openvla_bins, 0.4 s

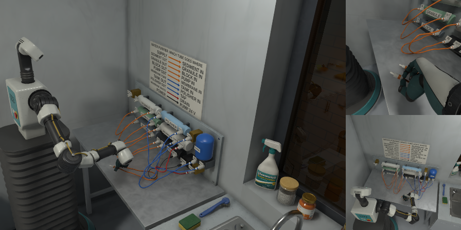R -338 323 1855, -45 76 46, 18 -43 89, 0, tips 17 37 106, 19 54 108, 7 45 63, -10 41 57, -22 41 52. Base. Camera 1970, 5 -90 -44

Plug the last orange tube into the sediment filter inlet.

126 124 131 129 127 130 0 128 128 128 128 128 128 128 128 128 127 130 127 128 129 128 128 128 128
